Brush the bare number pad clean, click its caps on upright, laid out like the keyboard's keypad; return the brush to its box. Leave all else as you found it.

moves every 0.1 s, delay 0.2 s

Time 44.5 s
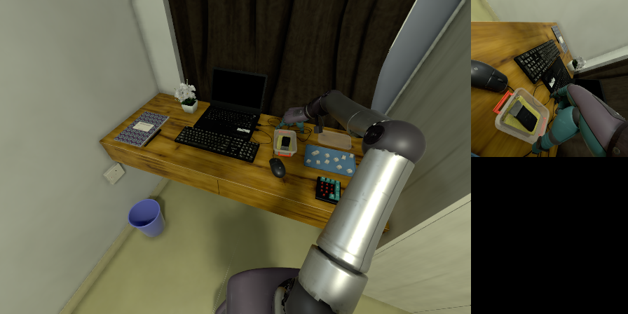C547 R562642423509594534403500525070t515488623i515604624m506543577r490539570l478539562e578566318

Rt500502501i500499501r500501497l500500499
R501499498500502499500t500517501i500488501
R502500497499505500500
R506502493498515501500t500513500i500487500
R511505489496528502500t500512500i500488500
R516508485494540503500t500514500i500487500
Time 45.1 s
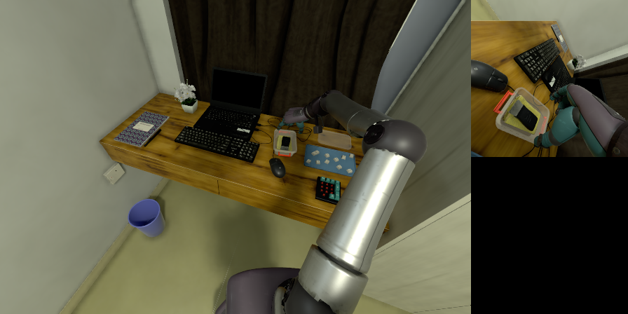C547 R562642422510594533404500527052t515501625i515594625m506543575r490540566l478539560e578566317

R519510482493547505500t500514500i500487500
R521513481494551506500t500511500i500488500
R523515481495553507500t500509500i500488500
R523516480497553508500t500508500i500495500
R524518480498553509500t500502500i500495500
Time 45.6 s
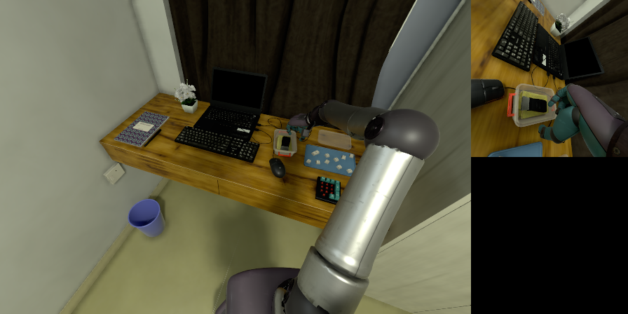C547 R570646416519597515436500577025t515519624i515575625m506543575r490540566l478539559e570555311

R524519479499553509500t500503500i500497500
R524521480500553509500t500503499i500495499m500500499
R523520480502551508500t501515496i502486496m500500497r500500498l501501498e432513523
R522520481503548507500t500505499i500495499m500500499r500500499l501500500e433521524
R517516485503538504500t501510497i501490497m500500498r500500498l500500498e445522521
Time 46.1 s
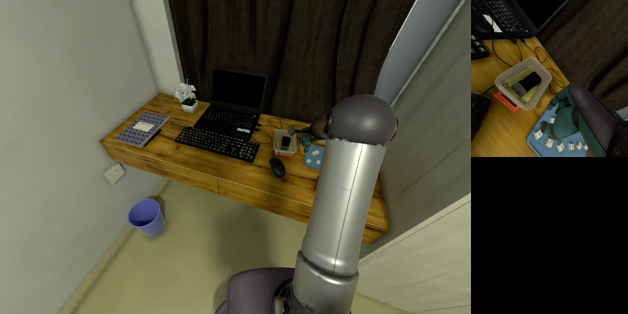C547 R580655406509600499514500599013t515527624i515566625m506543575r490540566l478539559e549550314

R511510490502525502500t500498501i499502501m500500501r500500501l500500501e463518515
R506505495501513501500t500493502i499507502m500500502l500500501e479512509
hold
hold
hold
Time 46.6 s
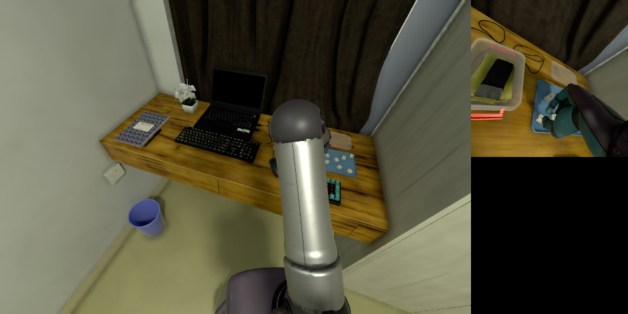C547 R587662400500600500562499578003t516534623i516560624m507543574r490540566l479539559e529557321

Ri500501500
R500500499
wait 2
R500504499
R500508499
R500512499
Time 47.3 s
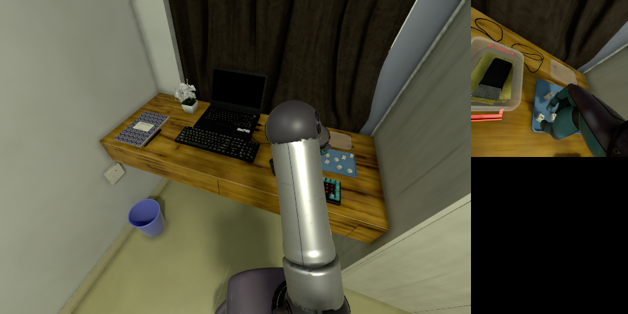C547 R587662400500600500563500578011t515528624i515565625m507543575r490540566l479539559e528558321

R501513499
R501511499
R501508499
hold
hold
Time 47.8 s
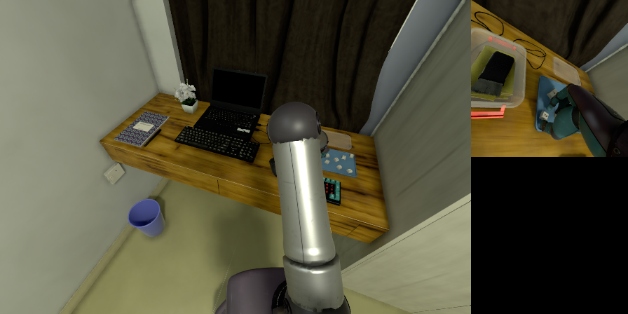C547 R587668400500600500563500578011t515528624i515565625m507543575r490540566l479539559e529560323

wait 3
Rt500505500i500496500
hold
Ri500496500
Rt499504500i500496500
Rt499504500i500496500
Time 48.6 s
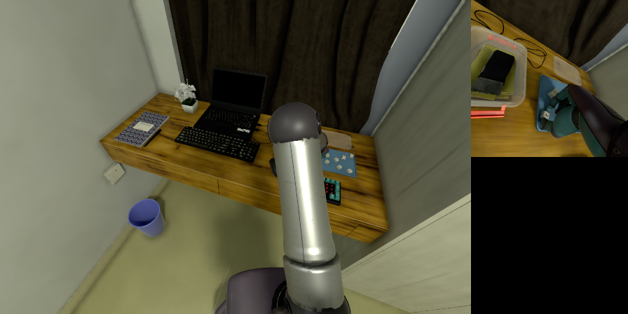C547 R587668400500600500563500578006t516532624i515562625m507543575r490540566l479539559e530560324

Rt500502500i500501500
Rt501503499i501496499m500500499r500500499
Rt501505498i501494498m500500497r500500497l500500497
R500497499t500505498i501493498l501500497
R500492499m500500497r500500497
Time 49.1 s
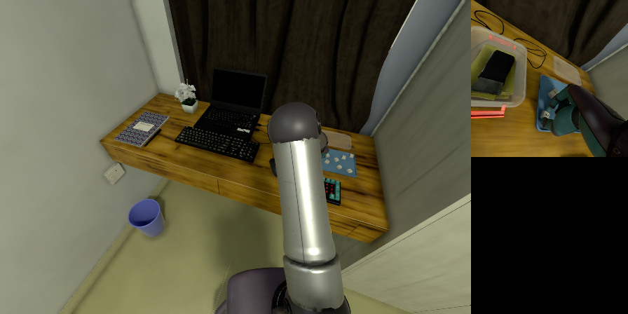C547 R587668400500600500563500578003t515534624i516560625m507543574r490540566l479539559e530560324

R500486498500498500500t500505499m500500497r500500497l501501498
R501483496499495501500t501506499m500500497l500501498
R503484488498487502500m500500497r500501498
R506487477496475502500e556471471
R508489469496464502500m500500497r500501498l500501499e571471463
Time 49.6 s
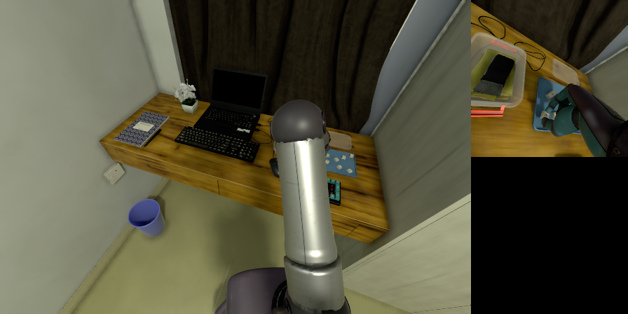C547 R587664399500600499560501580002t515534624i516559625m507544569r490540561l479540555e530558321

R508489466496458502500e572478460
R507489465496455502500
R507490463495453502500
R508493460494451501500
R508495459494449500500
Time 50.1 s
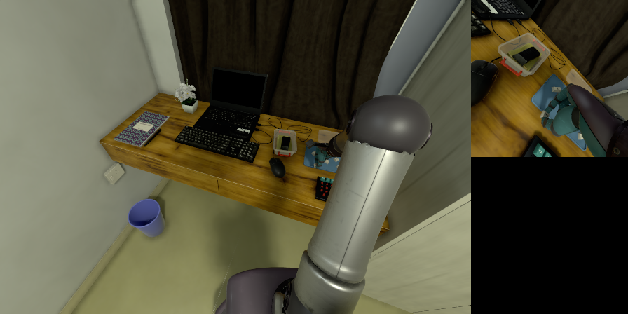C547 R590659386501600492506508599002t515534624i516559625m507544566r490541559l478541554e557547306

R508497458494449498500
R507500457494449497500
R507501457494450497500
R507503459495453497500e510503498
R506503465496459497500e506502499
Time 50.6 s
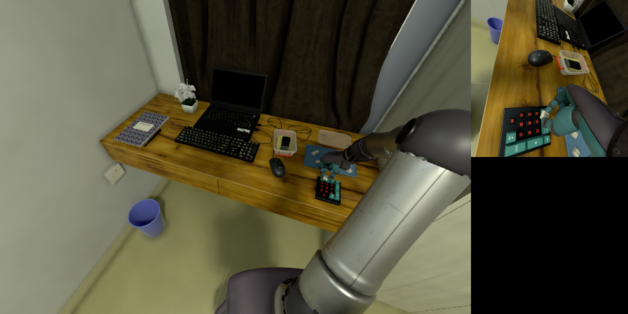C547 R594658367513598487435518574002t515534624i516559625m507544566r490541559l478541554e573546297

R504503475497471497500
R502502485498483498500
R501501493499492500500
R500500497
hold
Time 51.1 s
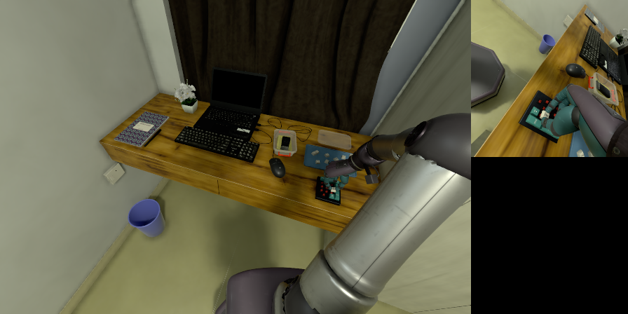C547 R597659355523597492409524534002t515534624i516559625m507544566r490541559l478541554e575547296

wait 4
R499502500500501499500
R499504500500502499500
R499505500
R500506500500502500500
R500506500
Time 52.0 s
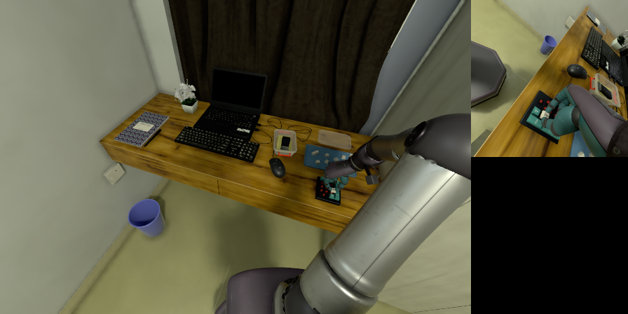C547 R596660355523597491409525533002t515534624i516559625m507544566r490541559l478541554e576547296

R499505499
R499504499
R499503499
hold
Rt501506498i500497499
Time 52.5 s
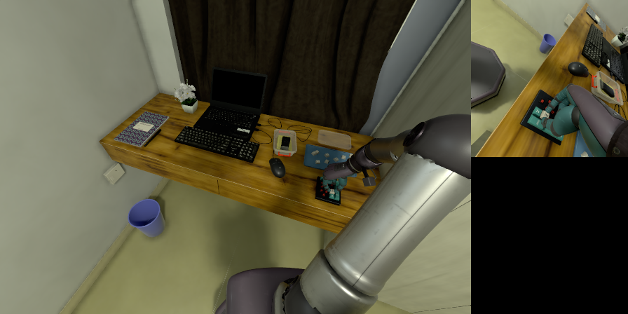C547 R596663355523597491410525535002t515534624i516559625m507544566r490541559l478541554e577548297

hold
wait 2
Rt501503499i500498500
Rt500500501i500500501
Rt500498500i500502500
Rt500495500i500505500
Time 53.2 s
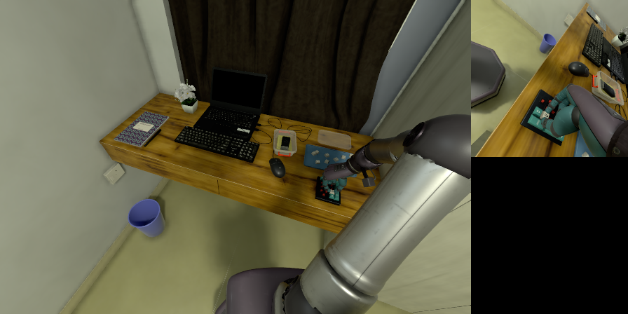C547 R596663355523597491410525535003t516533624i516558625m507544566r490541559l478541554e577549297

hold
Rt500496500i499505500
hold
Rt500498500i499504500
R500496499
R500490499
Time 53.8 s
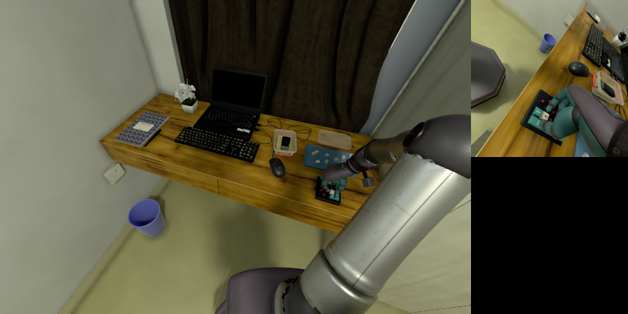C547 R596663355523597491410525535009t515529624i516562625m507544566r490541559l478541554e577549297

R505486498501499500500
R514486496500498500500m500500501
R517494496500498500500t500501500m500499503r500499503l500499502
R512504497m500498504r500498503l500499504
R504512498m500498504r500498503l500499504
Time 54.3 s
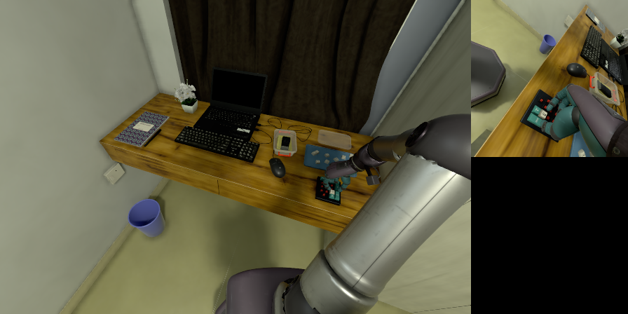C547 R598659355523597492409524534012t515527624i515565625m507544566r490541559l478541554e576547295

R500514499m500500502r500499503l501499503
R500512499m500500502l501499502
R501510498i500502501
Rm499501502r500501501
Ri499505503
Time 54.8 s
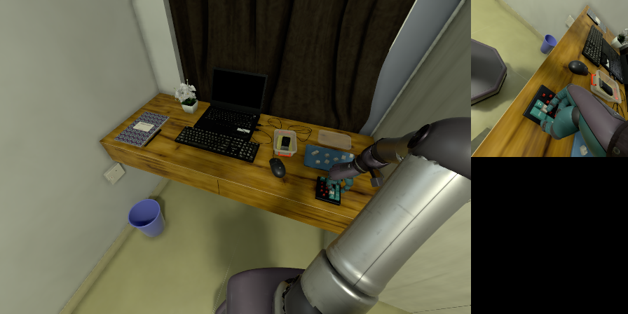C547 R601662355523597492409524533009t515528624i516562624m507542571r490539564l479539559e579549297

Ri499506503r500501501
Ri499508503m500501501
Ri499509503m500501501
Ri499510503m500501501
R503504497i498510503
R503496497i498511503
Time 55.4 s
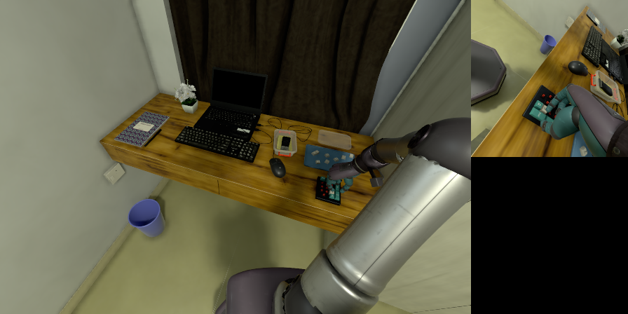C547 R601662355522597492409523533009t515528624i516561625m506543573r491540565l479539559e579549297

R503492500500501499500i498511502
R503492505500503500500i499509501
R507493518501509501500
R514495534502518504500i500501499
R521496549504526506500i500495499
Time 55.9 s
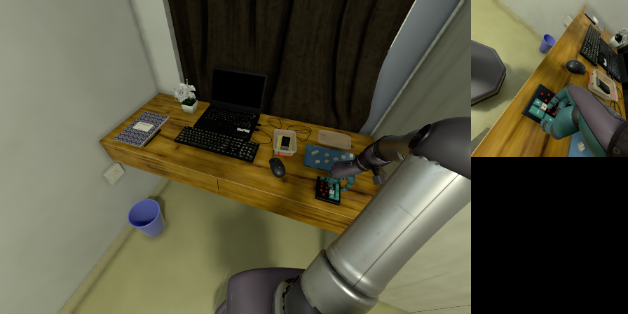C547 R602659356522597492409524535015t515528624i514572627m506544574r491540565l479539559e578549296

R525498559505532507500i501494499
R527500564507534507500i501495499m500500501
R527503566508535506500i500497499r500500501
R527506564508534505500
R524509560508532504500
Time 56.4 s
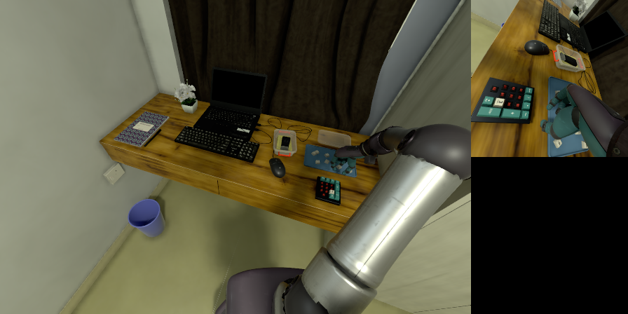C547 R611659380508599491431512572012t515528624i515567626m506543574r491540565l479539559e584558304

R520509548508527503500
R513506532506518502500
R507502517504510500500
hold
hold
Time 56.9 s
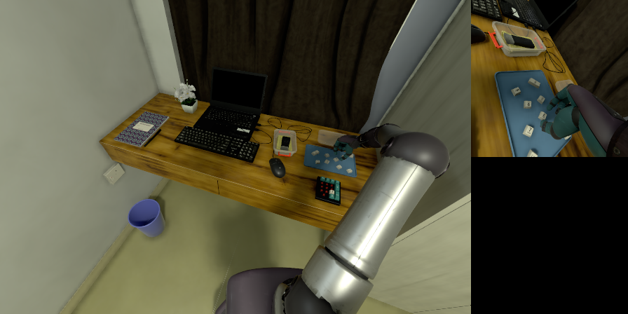C547 R620662402500600499465501594012t515528624i515566625m506543574r491540566l479539559e588570313

hold
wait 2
R499503500
R499508500500500501500
R499512499
R499513499
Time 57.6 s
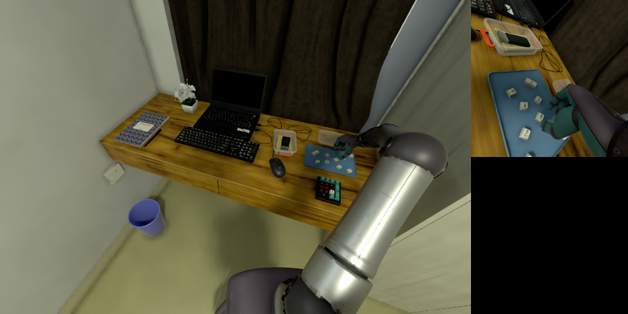C547 R620663404501600500467500595012t515528624i515566625m506543574r491540566l479539559e588571314

R499511499
R499508499e499504504
hold
hold
hold
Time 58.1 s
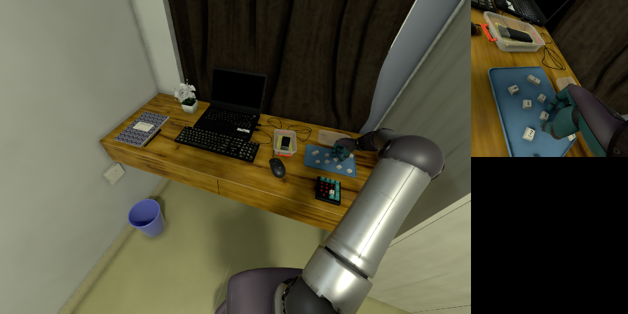C547 R620668404500600500467500595012t515528624i515566625m506543574r491540566l479539559e589573315

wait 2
Rt500504500i501495500
hold
Rt499504500i500495500
Rt499504500i500495500
Rt500504500i500495500
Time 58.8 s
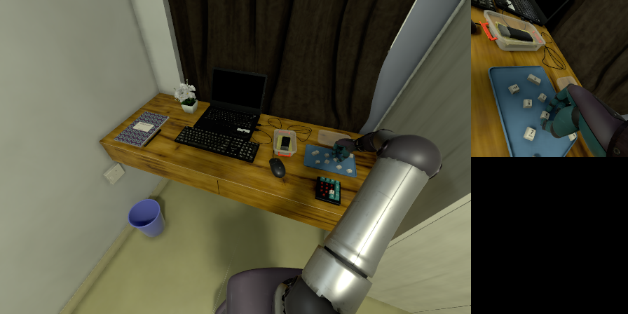C547 R620668404500600500467500595006t515531624i516562625m506544574r491540566l479539559e589574315

Rt500501500i500498500
Rt501505498i501495498m500500498r499500499l500500499
Ri501494498m500500497r500500497l500500498
R500497499t501508498i501493498m500500497l500500497
R499491499m500500497r500500497
R498486497500501500500m500500497r500500497l501501498
R496482494499502500500t500506498m500500497r500500497l501501498
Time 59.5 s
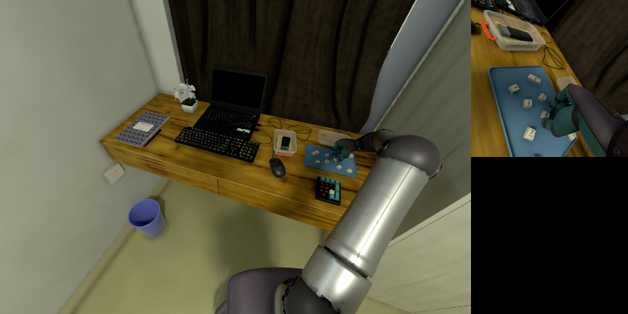C547 R620668404500600500467500595003t515533624i516559626m506544572r490540564l479539557e589574315

R492482484498507499500
R485483470495514499500m500500497r500501498l500501498
R477485456493520498500
R473487446491524498500
R471490442491526499500
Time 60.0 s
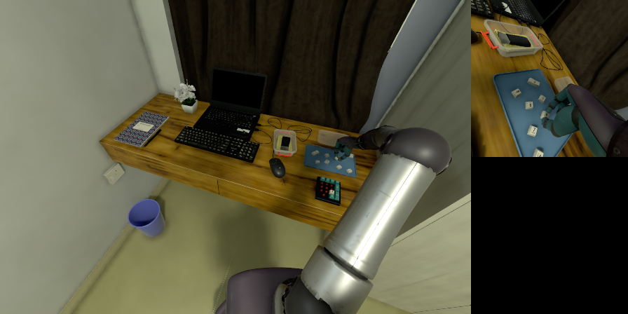C547 R618662398500600497475503597003t515534624i516559626m506544568r491540560l479540554e584565312

R471494441490526500500
R472498443490526501500
R475502446491524501500
R480503456493520502500
R486503470495513501500
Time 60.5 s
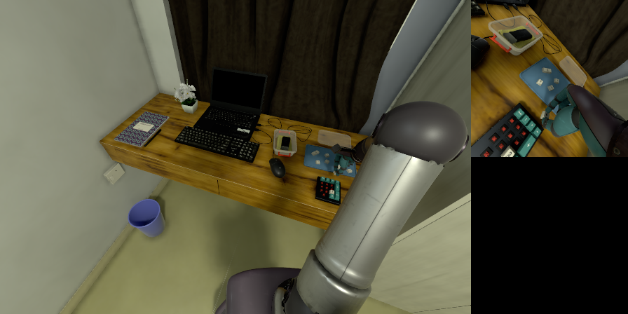C547 R605658373497599484514517598003t515534624i516559626m506544567r491541559l479541553e564545301

R493502484496507501500
hold
hold
hold
hold
